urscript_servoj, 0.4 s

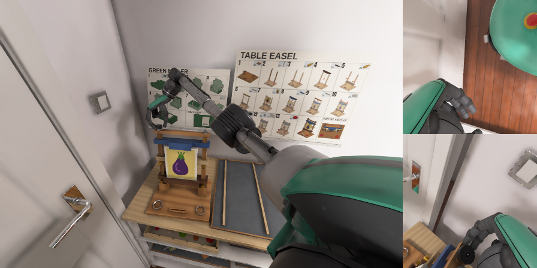R joints 83 22 -39 35 78 -93 -45, 626 -215 1162, -18 7 -98, 55 83 -4, 32, tips 15 23 125, 24 70 126, 7 70 125, -10 40 66, -22 39 59. L joints -12 9 5 32 -2 -25 -4, 4 360 482, -68 16 -72, -73 -9 67, 25, tips 15 -27 124, 21 -67 126, 4 -66 125, -12 -68 122, -27 -70 109. Torso joints 371. Base. Head -36 31. Camera 83 -53 1451, 68 -50 -53, -59 -81 1
servoj([1.4412, 0.3816, -0.6826, 0.6106, 1.3547, -1.6173, -0.7795]) # right
rq_move(171) # right
set_thumb([0.015, 0.023, 0.125]) # right
set_index([0.024, 0.070, 0.126]) # right
set_middle([0.007, 0.070, 0.125]) # right
set_ring([-0.010, 0.040, 0.066]) # right
set_little([-0.022, 0.039, 0.059]) # right
servoj([-0.2064, 0.1642, 0.0942, 0.5624, -0.0286, -0.4357, -0.0716]) # left
rq_move(189) # left
set_thumb([0.015, -0.027, 0.124]) # left
set_index([0.021, -0.067, 0.126]) # left
set_middle([0.004, -0.066, 0.125]) # left
set_ring([-0.012, -0.068, 0.122]) # left
set_little([-0.027, -0.070, 0.109]) # left
set_torso([0.371])
set_base([0.000, 0.000, 0.0000])
set_head([-0.6268, 0.5417])

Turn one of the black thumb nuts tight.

servoj([1.4405, 0.3830, -0.6815, 0.6108, 1.3553, -1.6190, -0.7810]) # right
rq_move(190) # right
set_thumb([0.015, 0.029, 0.125]) # right
set_index([0.024, 0.064, 0.126]) # right
set_middle([0.007, 0.066, 0.125]) # right
set_little([-0.021, 0.040, 0.059]) # right
servoj([-0.2075, 0.1639, 0.0944, 0.5645, -0.0293, -0.4363, -0.0709]) # left
rq_move(188) # left
set_thumb([0.015, -0.026, 0.124]) # left
set_index([0.021, -0.067, 0.125]) # left
set_head([-0.6254, 0.5422])
